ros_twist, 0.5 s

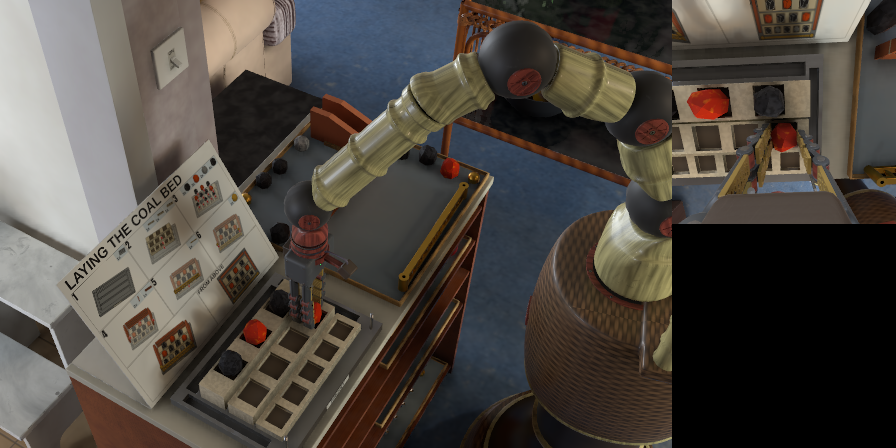R 607 203 74, 0 0 -100, -25 -97 0, 40. Base. Camera 297 1135 1369, 18 -65 -73, -96 -28 1

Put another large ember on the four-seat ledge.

twist: {linear: {x: 0.000, y: -0.001, z: 0.000}, angular: {x: 0.00, y: 0.00, z: 0.00}}
gripper: {position: 0.054}
cmd_vel: {linear: {x: 0.000, y: 0.000}, angular: {z: 0.000}}
